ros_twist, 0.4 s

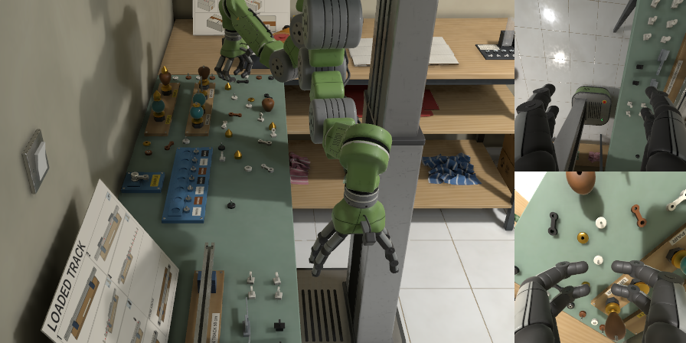R 318 -515 82, 0 0 -100, 71 71 0, 29, tips 19 -23 130, 18 22 130, -18 23 130, -18 -22 131. L 54 564 210, 0 0 -100, 100 7 0, 126, tips 18 74 147, 18 -74 147, -18 -74 147, -18 74 147. Base. Camera 230 1458 1016, 1 -83 -56, -100 0 -1

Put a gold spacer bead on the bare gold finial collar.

right_twist: {linear: {x: -0.052, y: -0.007, z: -0.025}, angular: {x: 0.00, y: 0.00, z: -1.29}}
right_gripper: {position: 0.029}
right_thumb: {thumb_x: 0.000, thumb_y: 0.000, thumb_z: 0.000}
right_index: {index_x: 0.000, index_y: 0.000, index_z: 0.000}
right_middle: {middle_x: 0.000, middle_y: 0.000, middle_z: 0.000}
right_ring: {ring_x: 0.000, ring_y: 0.000, ring_z: 0.000}
left_twist: {linear: {x: 0.000, y: 0.000, z: 0.000}, angular: {x: 0.00, y: 0.00, z: 0.00}}
left_gripper: {position: 0.126}
left_thumb: {thumb_x: 0.000, thumb_y: 0.000, thumb_z: 0.000}
left_index: {index_x: 0.000, index_y: 0.000, index_z: 0.000}
left_middle: {middle_x: 0.000, middle_y: 0.000, middle_z: 0.000}
left_ring: {ring_x: 0.000, ring_y: 0.000, ring_z: 0.000}
cmd_vel: {linear: {x: 0.000, y: 0.000}, angular: {z: 0.000}}
